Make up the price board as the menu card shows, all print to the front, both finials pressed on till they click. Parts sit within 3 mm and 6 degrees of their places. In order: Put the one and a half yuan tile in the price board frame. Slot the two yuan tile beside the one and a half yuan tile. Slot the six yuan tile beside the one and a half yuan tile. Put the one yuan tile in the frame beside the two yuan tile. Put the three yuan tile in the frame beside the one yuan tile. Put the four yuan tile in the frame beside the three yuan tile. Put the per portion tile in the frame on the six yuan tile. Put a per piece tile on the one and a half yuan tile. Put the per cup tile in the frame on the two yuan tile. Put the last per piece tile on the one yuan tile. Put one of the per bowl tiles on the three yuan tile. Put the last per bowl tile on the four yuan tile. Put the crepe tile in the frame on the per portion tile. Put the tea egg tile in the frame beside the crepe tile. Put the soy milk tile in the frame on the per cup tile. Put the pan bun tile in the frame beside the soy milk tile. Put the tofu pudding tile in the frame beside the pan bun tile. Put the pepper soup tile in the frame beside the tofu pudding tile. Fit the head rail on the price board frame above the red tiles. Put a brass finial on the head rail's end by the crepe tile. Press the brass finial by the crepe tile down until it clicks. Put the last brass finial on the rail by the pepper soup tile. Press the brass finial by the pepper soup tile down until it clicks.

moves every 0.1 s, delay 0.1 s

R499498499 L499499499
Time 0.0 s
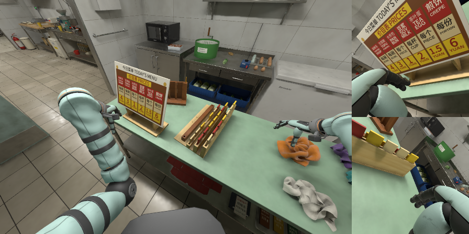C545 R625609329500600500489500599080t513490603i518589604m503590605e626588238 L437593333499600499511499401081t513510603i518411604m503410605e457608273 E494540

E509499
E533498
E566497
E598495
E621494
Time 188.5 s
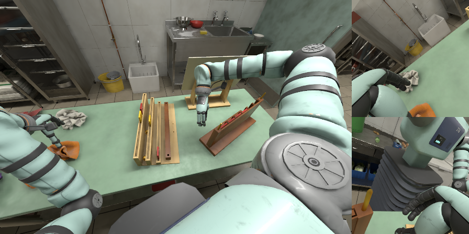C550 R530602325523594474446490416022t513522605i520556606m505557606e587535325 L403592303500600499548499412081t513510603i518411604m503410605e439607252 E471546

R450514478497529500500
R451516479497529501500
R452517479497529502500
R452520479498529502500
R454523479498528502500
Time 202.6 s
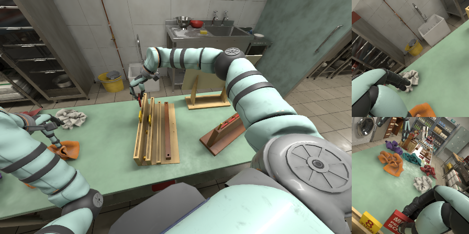C550 R463595356502598481401500486003t512531605i520546606m506547605e551539336 L403591303500600499548499412081t513510603i518411604m503410605e440607252 E471546

R558495472499478500500t503513495
R561495479499476500500
R563495484498475499500
R563495488498475499500
R563496490499475499500
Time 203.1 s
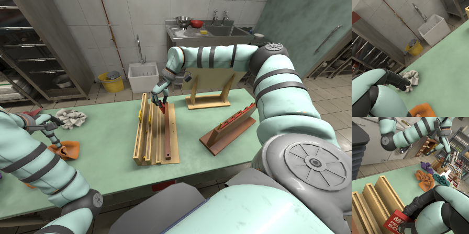C550 R495593343509598484415499447003t513531604i520546606m506547605e574535331 L403591303500600499548499412081t513510603i518411604m503410605e439607252 E471546

R563496493499475499500
R564495495499475499500
R564495497499475500500e520489487
R563496498499474499500
R563496500499474499500
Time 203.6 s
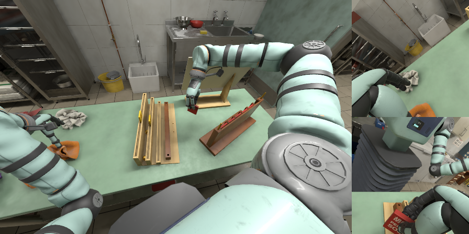C550 R530591341514598489448498415003t513531604i520546606m506547605e589530323 L403591303500600499548499412081t513510603i518411604m503410605e439607252 E471546

R564496502499475499500
R564496503499475499500
R563497504499474498500
R563497506499475498500
R563497509499475499500
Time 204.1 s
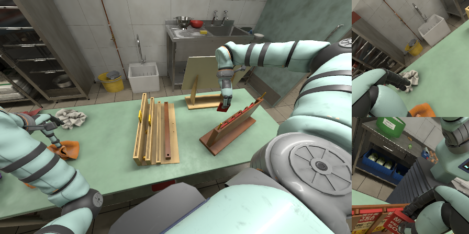C550 R562590344517598495488497401003t513531604i520546606m506547605e597527316 L403591303500600499548499412081t513510603i518411604m503410605e439607252 E471546

R563498511499475499500
R562499513499475498500
R561500517500475498500
R560500522500476498500
R555502527500478498500
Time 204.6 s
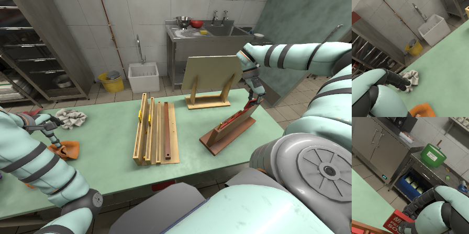C550 R596590351517598502533496406003t513531604i520546606m506547605e604526308 L402591303500600499548499412081t513510603i518411604m503410605e439607252 E471546

R545505533500482499500e489502513
R531505532500487499500
R515503525501492498500
R505502514
R501500505
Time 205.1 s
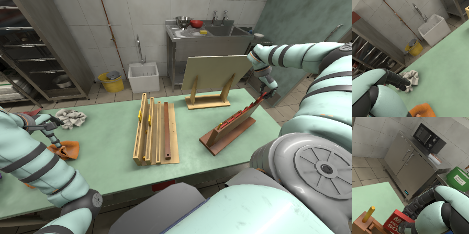C550 R616593368517598506558495419003t513531604i520546606m506547605e598528315 L402591303500600499548499412081t513510603i518411604m503410605e438607252 E471546

Rt504513496i498491497m499494497
hold
hold
hold
hold
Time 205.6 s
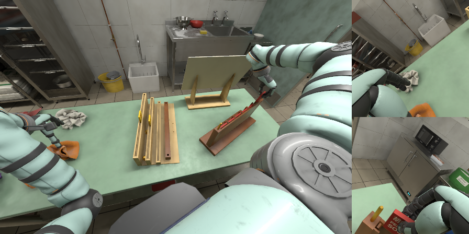C550 R617594369518598507559495419003t513530605i521546606m505547605e598528315 L402591303500600499548499412081t513510603i518411604m503410605e438607252 E471546

R499497499
hold
hold
R499498498
hold
R499498498501500500500
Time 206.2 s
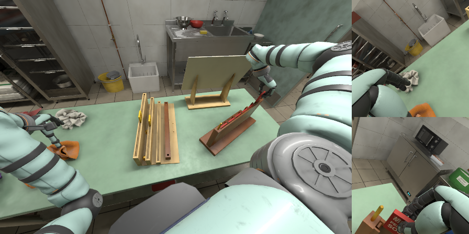C550 R617593369518598507559495419003t513530605i521546606m505547605e598528315 L402591303500600499548499412081t513510603i518411604m503410605e438607252 E471546

R498500497504503499500
R498501495507505498500
R499502496505504498500
R500503498
R499505499
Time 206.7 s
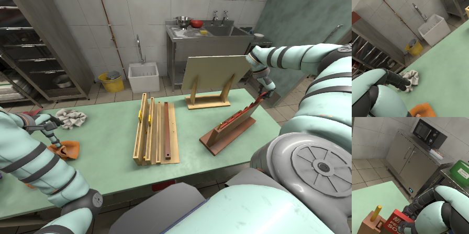C550 R616595369521597513554499416003t513530605i521546606m505547605e599528314 L402591303500600499548499412081t513510603i518411604m503410605e438607252 E471546

R499506499
R499508498
R500510498
R499511498
R499509498
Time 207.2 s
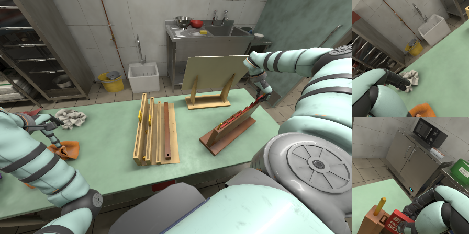C550 R616601369521597512554499416003t513530605i521546606m505547605e599530315 L402591303500600499548499412081t513510603i518411604m503410605e438607252 E471546

R499504498t502513496i497490496m500496498
R500500498
R500498498501500500500
hold
hold
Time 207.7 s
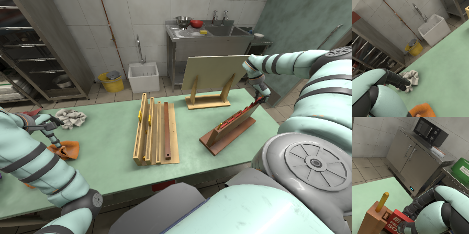C550 R616603368521597513554500416003t513530605i520546606m506547605e599531315 L402591303500600499548499412081t513510603i518411604m503410605e438607252 E471546

R499497499t502510497i499493498m500497499
Rt501503499i500498499m500499499
R499497498t500499500i500501500m500501500
R500496498t500499500m500501500
R500495498t500498500i499502500m500502500
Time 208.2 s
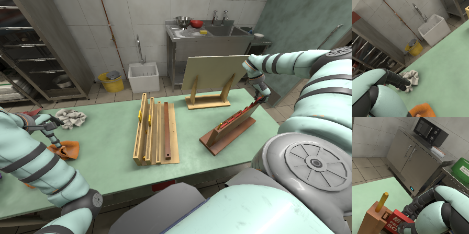C550 R616603369521597513554500416006t513529605i521547606m506548605e599531315 L402591303500600499548499412081t513510603i518411604m503410605e438607252 E471546

R499495499t500498500i499502500m500503500
R499492499t500495500i499507500m500506500
R500488497t500491499i500512499m500510500
R500483491t500487499i500515499m500514500
R497479483500502500500m500510500
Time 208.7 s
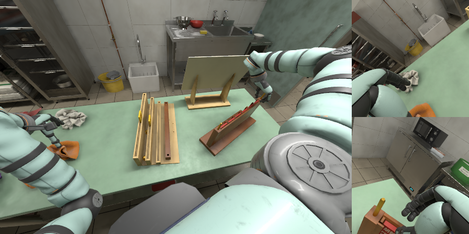C550 R616599368521597513554500416022t513522605i520556606m506557605e600530314 L402591303500600499548499412081t513510603i518411604m503410605e439607252 E471546

R486477469499508501500t500494500
R474479458499515502500
R462485458499521502500
R453491464498525503500
R448496472498527504500
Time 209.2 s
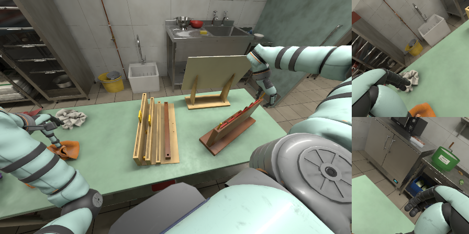C550 R603589351521597508532501405038t513514604i520565605m506565605e607526304 L402591303500600499548499412081t513510603i518411604m503410605e438607252 E471546

R445500476498528504500
R444503479498528504500
R444504482499528505500
R443505484500529505500
R442507486501529505500e493499508
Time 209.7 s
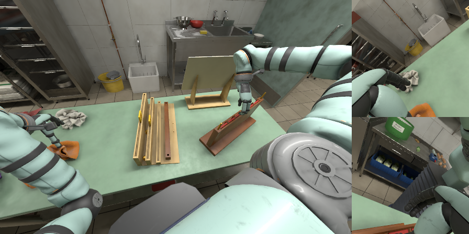C550 R573591339516599497481501402038t513514604i520565605m506565605e606526306 L402591303500600499548499412081t513510603i518411604m503410605e439607252 E471546

R442509488501529505500
R442509491501529505500
R442511493502528505500
R442513495503528504500
R442514497503528504500
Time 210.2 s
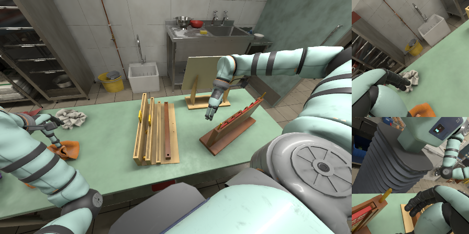C550 R542597334508599494435501424038t513514604i520565605m506565605e602526311 L402591303500600499548499412081t513510603i518411604m503410605e439607252 E471546

R442515500503528504500
R443518503503528504500e478504520
R444520506503527503500
R445522512503525503500
R448525517504523503500
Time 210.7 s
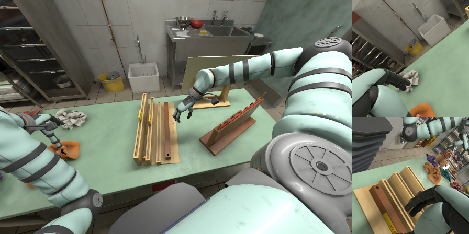C550 R511608337503600496406501466038t513514604i520565605m506565605e591529322 L403591303500600499548499412081t513510603i518411604m503410605e439607252 E471546

R457527523503519502500
R467526526503514502500
R481520522502508501500
R491512515
R497505507501501501500
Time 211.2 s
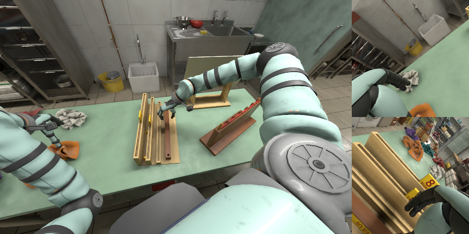C550 R493621349501600499400501490038t513514604i520565605m506565605e573535332 L403591303500600499548499412081t513510603i518411604m503410605e439607252 E471546

hold
hold
hold
R499509499501501500500
R499521500
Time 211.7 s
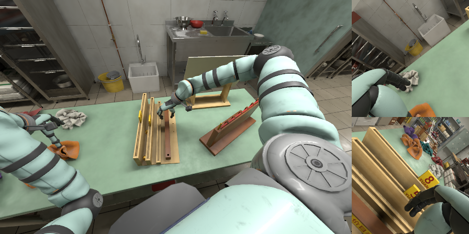C550 R493624350500600500400500492038t513514604i520565605m506565605e571538333 L403591303500600499548499412081t513510603i518411604m503410605e439607252 E471546

R500529500501501500500
R500534499
R500530499
R500523499
R500512498
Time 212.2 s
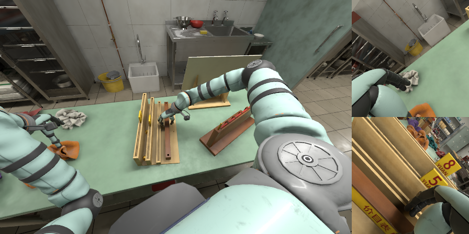C550 R493641351500600500400500492038t513514604i520565605m506565605e568550334 L403591303500600499548499412081t513510603i518411604m503410605e439607252 E471546

hold
hold
R500500498t500504500i500497500m500497500
R500501498500499501500t500506500i500495500m500495500
R500500498m500495500
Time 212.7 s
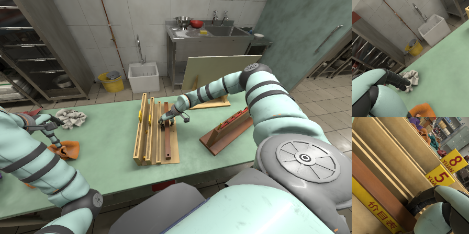C550 R493642351500600501400500492035t513515605i520563605m506563605e568550334 L403591303500600499548499412081t513510603i518411604m503410605e439607252 E471546

Rt500505500i500495500m500495500
Rt500504500i500495500m500495500
Rt500504500i500495500m500495500
Rt500499500i500495500m500497500
Rt500506498i500497499m499498499
Rt501514496i499495498m499495497
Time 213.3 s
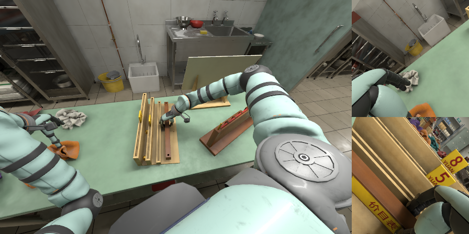C550 R493642350499600500400499492024t513520605i520556606m506556606e568551334 L403591303500600499548499412081t513510603i518411604m503410605e439607252 E471546

Rt502521494i499493498m499493497
Rt502519495i499492498m500492497
hold
Ri499491497m500491497
R499494499
R500488498
R500478498
R500467499
